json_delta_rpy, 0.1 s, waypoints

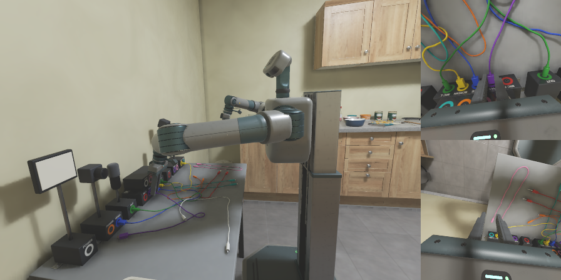R 404 -439 1022, 28 0 -96, 0 100 0, 31. L 707 125 842, 28 -1 -96, 5 100 0, 19. Base. Camera 234 1039 1301, 17 -96 -20, -99 -16 -6

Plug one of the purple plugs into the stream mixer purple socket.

{"right": {"position": {"x": 0.5, "y": -0.1, "z": -0.1}, "rotation": {"roll": -0.2, "pitch": 0.2, "yaw": 0.5}}, "left": {"position": {"x": 0.3, "y": -0.8, "z": -0.1}, "rotation": {"roll": -0.1, "pitch": 0.0, "yaw": -0.4}, "grip": 0.28}, "base": {"forward": -0.5, "left": 0.1, "turn_left": 0.0}}
